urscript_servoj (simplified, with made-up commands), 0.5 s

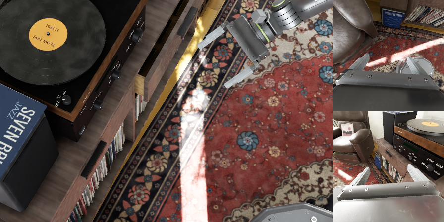R joints -50 57 97 0 30 -143, 259 -490 181, 85 31 -43, 38 -92 8, 110. L joints 17 13 98 25 -99 157, 526 240 173, 24 -20 -95, -54 -84 5, 110. Torso joints 745. Camera 550 141 1358, -12 -40 -91, -98 17 5
right: servoj([-0.8663, 1.0017, 1.6881, -0.0065, 0.5149, -2.4892])
right: rq_move(0)
left: servoj([0.2881, 0.2273, 1.7156, 0.4311, -1.7224, 2.7404])
left: rq_move(0)
set_torso([0.745])

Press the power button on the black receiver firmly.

right: servoj([-0.8848, 1.0254, 1.7069, 0.0431, 0.5090, -2.5203])
left: servoj([0.2949, 0.2314, 1.7306, 0.4363, -1.7421, 2.7501])
set_torso([0.693])
